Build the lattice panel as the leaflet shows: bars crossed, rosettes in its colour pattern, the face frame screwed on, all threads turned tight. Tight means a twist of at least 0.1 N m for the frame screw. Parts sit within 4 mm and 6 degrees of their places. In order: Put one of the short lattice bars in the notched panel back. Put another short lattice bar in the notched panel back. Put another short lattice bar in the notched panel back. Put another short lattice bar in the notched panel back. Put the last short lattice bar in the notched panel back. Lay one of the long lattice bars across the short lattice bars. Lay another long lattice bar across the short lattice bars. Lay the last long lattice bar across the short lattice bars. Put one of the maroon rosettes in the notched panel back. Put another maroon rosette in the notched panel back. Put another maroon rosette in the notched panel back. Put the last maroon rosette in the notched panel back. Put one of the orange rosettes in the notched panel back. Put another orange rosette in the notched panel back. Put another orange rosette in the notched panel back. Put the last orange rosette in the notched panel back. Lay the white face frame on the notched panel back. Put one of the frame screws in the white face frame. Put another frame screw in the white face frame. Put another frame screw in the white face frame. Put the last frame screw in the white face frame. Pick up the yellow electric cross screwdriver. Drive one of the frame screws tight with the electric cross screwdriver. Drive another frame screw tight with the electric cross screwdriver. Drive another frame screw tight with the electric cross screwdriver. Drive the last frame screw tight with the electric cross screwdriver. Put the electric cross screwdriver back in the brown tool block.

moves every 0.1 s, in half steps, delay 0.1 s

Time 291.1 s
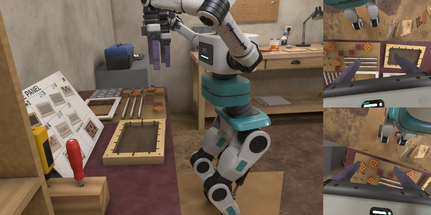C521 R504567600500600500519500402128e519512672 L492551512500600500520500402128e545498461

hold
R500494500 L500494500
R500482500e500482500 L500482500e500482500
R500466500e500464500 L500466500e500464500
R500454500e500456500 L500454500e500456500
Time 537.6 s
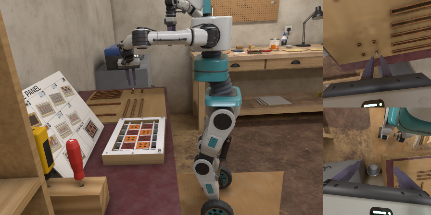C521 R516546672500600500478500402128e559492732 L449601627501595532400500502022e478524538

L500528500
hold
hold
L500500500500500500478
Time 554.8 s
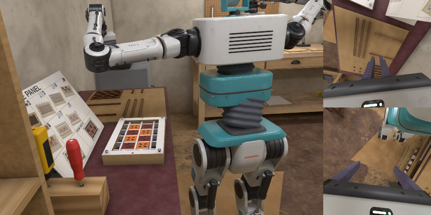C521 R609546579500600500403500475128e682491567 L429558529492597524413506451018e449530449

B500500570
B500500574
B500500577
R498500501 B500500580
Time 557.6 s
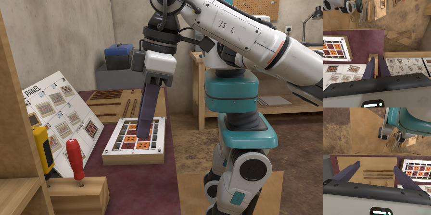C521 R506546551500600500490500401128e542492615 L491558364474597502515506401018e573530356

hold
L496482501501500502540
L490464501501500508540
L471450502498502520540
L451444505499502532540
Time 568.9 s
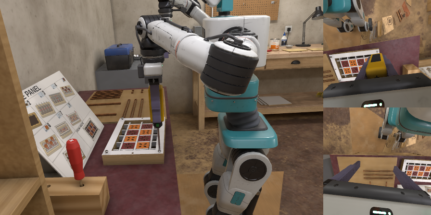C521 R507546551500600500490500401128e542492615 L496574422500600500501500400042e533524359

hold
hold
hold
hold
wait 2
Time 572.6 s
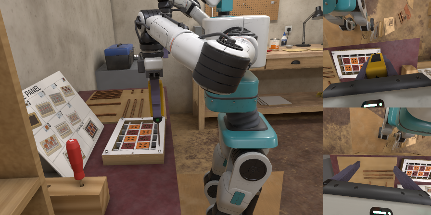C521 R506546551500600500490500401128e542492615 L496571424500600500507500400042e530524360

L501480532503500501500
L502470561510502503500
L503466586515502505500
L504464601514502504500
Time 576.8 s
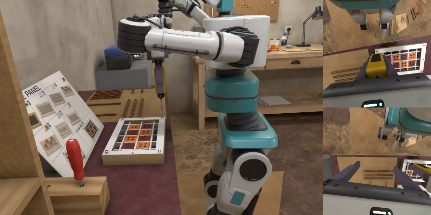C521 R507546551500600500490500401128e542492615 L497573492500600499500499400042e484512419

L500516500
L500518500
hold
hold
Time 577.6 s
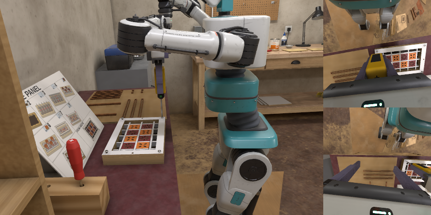C521 R507546551500600500490500401128e542492615 L497574492500600499500499400042e484512419

hold
L500518500
hold
hold
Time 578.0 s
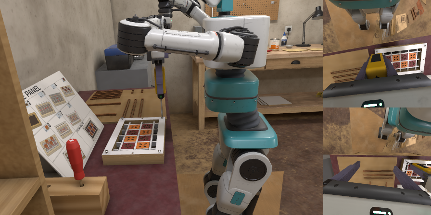C521 R507546551500600500490500401128e542492615 L497574492500600499500499400042e484513419

hold
L500514500502502499500
L500516500
hold
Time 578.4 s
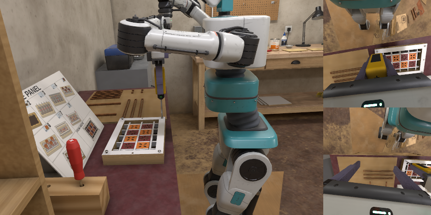C521 R507546551500600500490500401128e542492615 L497575492500600500501500400042e484513419

hold
L500518500
hold
hold
hold
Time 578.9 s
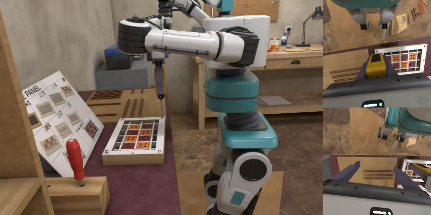C521 R507546551500600500490500401128e542492615 L497575492500600500502500400042e484513419

L500508500500500500500
L500498500500498500500
L500496500502494499500
L500494500502492499500
L500490500500492500500
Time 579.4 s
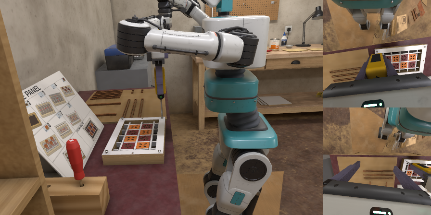C521 R506546551500600500490500401128e542492615 L497575492500600500504500400042e484513418

L500486500500492500500
L492484501
L485482501
hold
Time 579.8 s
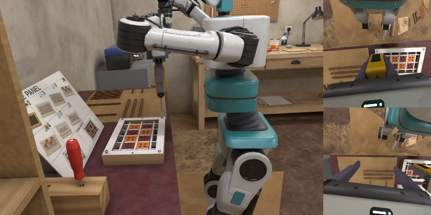C521 R506546551500600500490500401128e542492615 L497572492501600500509500400042e484512418

hold
L500498500
hold
L498496501
L492486501
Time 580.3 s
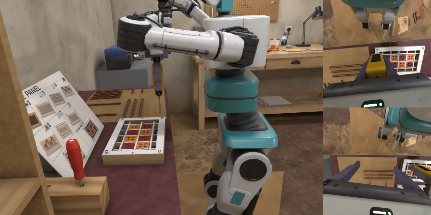C521 R506546551500600500490500401128e542492615 L495571492501600500509500400042e484511418

L481472500
L458454502500502500500
L434444504500504500500
L415452505501506502500
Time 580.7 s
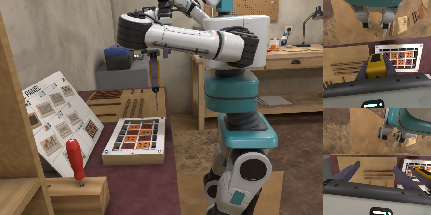C521 R506546551500600500490500401128e542492615 L491565492501600500509500400042e485509418

L403470502501506502500
L397492502501506502500
L397514502499508503500
L410538502499508503500e494520519
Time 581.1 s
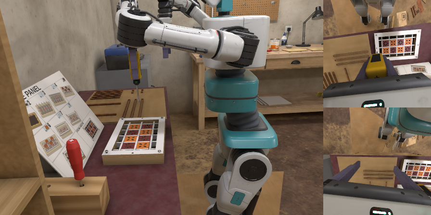C521 R506546551500600500490500401128e542492615 L470558493501600501504501400042e484508421

L424554501e495522515
L453552500501502502500
L479540501501502502500
L494520500
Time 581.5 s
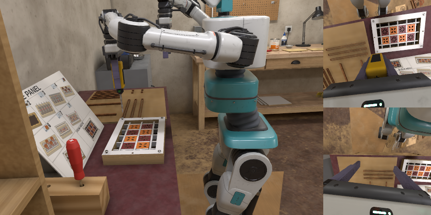C521 R506546551500600500490500401128e542492615 L454569493501600500500500400042e483514425

L500506500
hold
hold
hold
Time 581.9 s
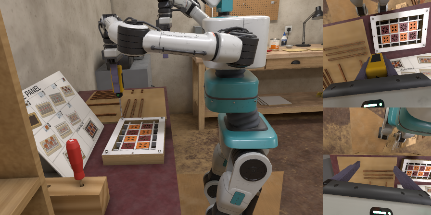C521 R506546551500600500490500401128e542492615 L454571493500600500500500400042e483514424

L502506499
L502516499
L502518499
L500512500
L500512500
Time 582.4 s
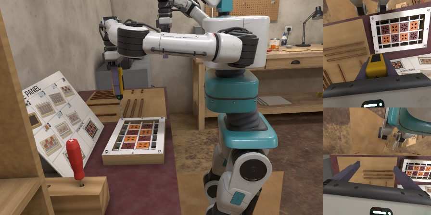C521 R506546551500600500490500401128e542492615 L454573493500600500500500400042e483516424

L500516500
L500518500
L500520500
L500522500
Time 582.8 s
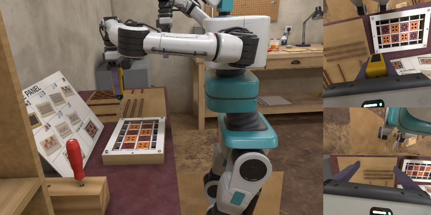C521 R507546551500600500490500401128e542492615 L454573493500600500500500400042e483516424

hold
hold
hold
L500522500
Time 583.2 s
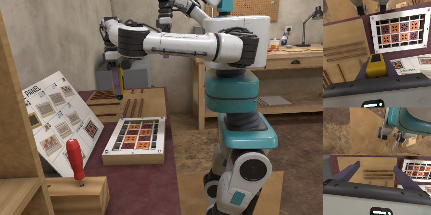C521 R507546551500600500490500401128e542492615 L454573493500600500500500400042e483516424

hold
hold
hold
L500522500
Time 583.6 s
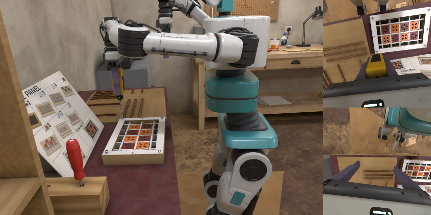C521 R507546551500600500490500401128e542492615 L454574493500600500500500400042e483516424

hold
hold
hold
L500522500
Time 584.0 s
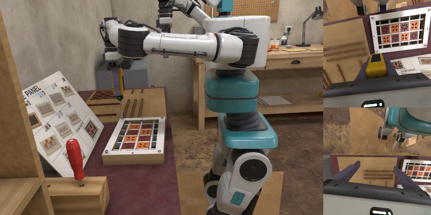C521 R507546551500600500490500401128e542492615 L454574493500600500500500400042e483516424

hold
hold
hold
L500522500
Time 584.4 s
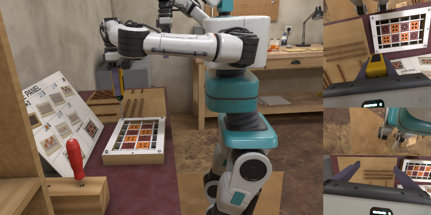C521 R507546551500600500490500401128e542492615 L454574493500600500500500400042e483516424

hold
hold
hold
L500522500
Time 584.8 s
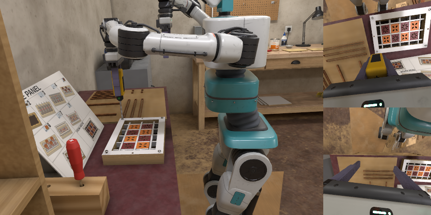C521 R507546551500600500490500401128e542492615 L454574493500600500500500400042e483516424

hold
hold
hold
hold
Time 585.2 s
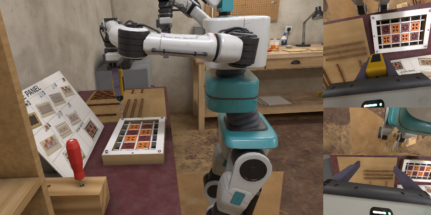C521 R507546550500600500490500401128e542492615 L454574493500600500502500400042e483516424

hold
L500520500
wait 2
L500508500499500498500
L500496500500498500500
L500492500500494500500
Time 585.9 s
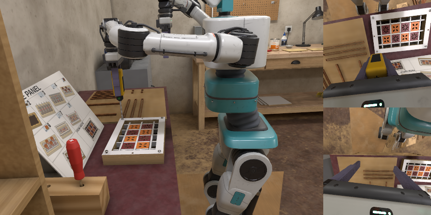C521 R507546551500600500490500401128e542492615 L454574493500600500502500400042e483516424

L500490500500492500500
L502486499500492500500
L502488499500492500500
L499486492
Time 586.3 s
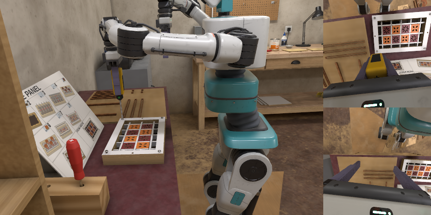C521 R506546551500600500490500401128e542492615 L454573493500600500507500400042e483516424

L499484485
L500488489
L501494497
hold
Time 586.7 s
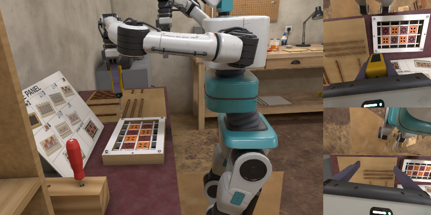C521 R506546550500600500490500401128e542492615 L454571491500600500509500400042e483515422

hold
L500490487
L498480469
L498470441
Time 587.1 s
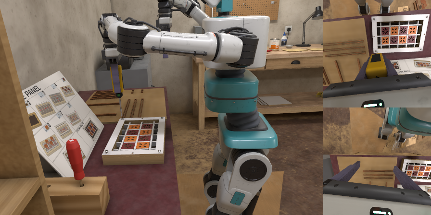C521 R506546551500600500490500401128e542492615 L454570490500600500509500400042e483514422

L499466418500502500500
L498466403500504500500e523486422
L496468399499504498500e528490422
L496468398503504501500e533494420
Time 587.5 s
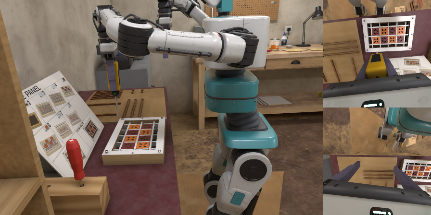C521 R506546551500600500490500401128e542492615 L453563474499600501507501400042e487512408

L494470400506506504500e540500416
L494478398506506506500e547506416
L495488396506504506500e551510421
L497502395501504504500e550512431
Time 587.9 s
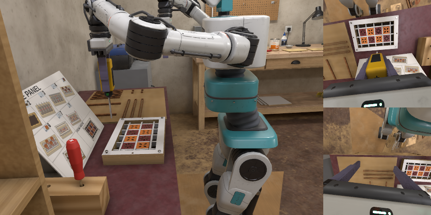C521 R506546551500600500490500401128e542492615 L452557451497600505503505400042e496512390

L498516397496504499500
L500538411492504494500
L502556427490502491500
L501554455
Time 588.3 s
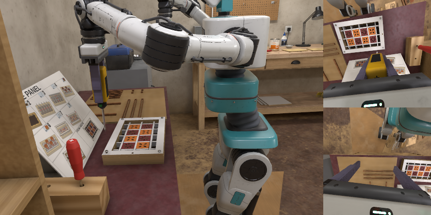C521 R506546550500600500490500401128e542492615 L452561430497600504500504400042e505516377

L500538481497500497500
L501518496
hold
hold
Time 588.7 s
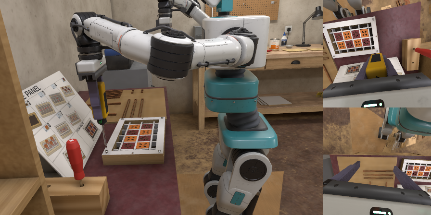C521 R506546551500600500490500401128e542492615 L452571423500600500500500400042e507520375

L500498500
hold
L499502498
L499506498
hold
L500500500
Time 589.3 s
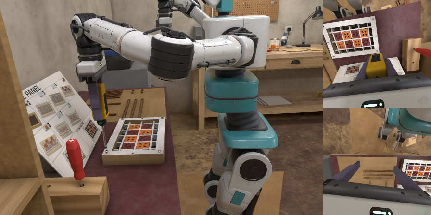C521 R506546551500600500490500401128e542492615 L452572423500600500500500400042e507520375

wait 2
L500500500
L500506500
L500512500
L500512500
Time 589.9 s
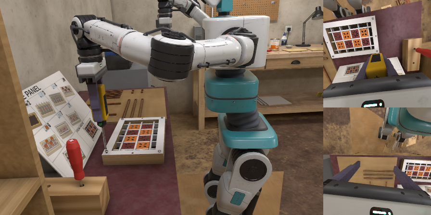C521 R506546551500600500490500401128e542492615 L452572423500600500500500400042e507521375

L500510500
L500514500
L500516500
L498518501
